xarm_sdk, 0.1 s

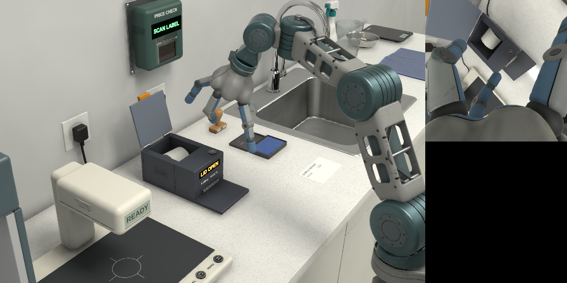R 511 486 219, 21 37 -90, -71 -58 -40, 160, tips 0 -85 157, 129 0 133, 0 126 136, 2 0 149. Camera -666 665 819, 86 -13 -49, -15 -99 1
arm.set_servo_cartesian([510.9, 486.4, 218.8, -156.0, 7.9, -47.2])
arm.set_gripper_position(850)
arm.move_thumb(0.0, -85.3, 157.5)
arm.move_index(129.1, 0.0, 133.0)
arm.move_middle(0.0, 126.2, 135.7)
arm.move_ring(2.1, 0.0, 148.7)

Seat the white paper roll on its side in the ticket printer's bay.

arm.set_servo_cartesian([505.6, 480.2, 221.6, -156.4, 7.9, -47.2])
arm.move_thumb(0.0, -85.4, 156.8)
arm.move_index(128.9, 0.0, 133.2)
arm.move_middle(0.0, 126.1, 135.8)
arm.move_ring(1.9, 0.0, 149.0)
